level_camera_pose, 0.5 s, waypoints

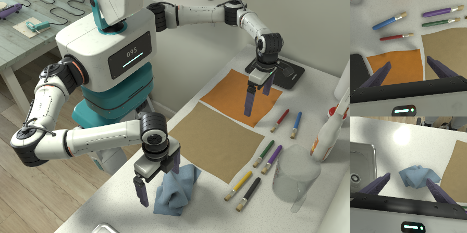R -65 831 488, 0 100 0, 63 0 78, 128. L 282 849 845, 0 100 0, -63 0 -78, 128. Base. Camera 1837, -2 74 68, 100 3 0
R484708372500600500563500578128 L571712461500600500437500422128 B500500500

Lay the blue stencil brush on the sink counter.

B508499505
